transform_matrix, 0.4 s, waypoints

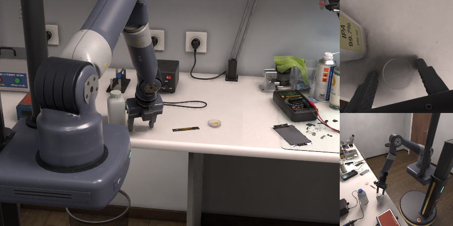R 120 539 19, -19 37 -91, 89 46 0, 61. Camera 422 -1083 862, -11 89 -44, 99 13 1
matrix: -0.419 0.887 -0.194 0.120 0.805 0.462 0.372 0.539 0.419 -0.001 -0.908 0.019; gripper: 0.061

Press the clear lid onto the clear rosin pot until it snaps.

matrix: -0.419 0.887 -0.194 0.119 0.805 0.462 0.373 0.540 0.420 0.000 -0.907 0.015
